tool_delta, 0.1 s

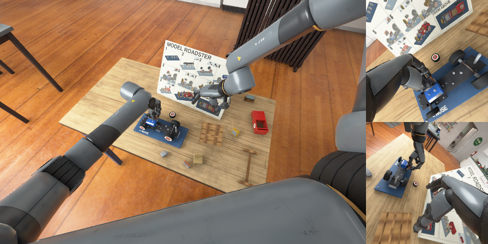R 102 559 436, 1 100 0, -79 1 61, 96, tips 17 -13 122, 29 106 123, 6 107 125, -18 107 121. L -145 665 456, -5 97 -25, -43 -24 -87, 6, tips 16 -42 124, 25 -65 126, 6 -64 124, -14 -43 56. Base. Head -13 58. Camera 735, 0 85 53, 100 0 0

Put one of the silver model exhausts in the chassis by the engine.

R500500500t500500500i500500500m500500500r500500500 L500499499500500500510t498511500i500500500m500499500r500500500 B500500500 E501500
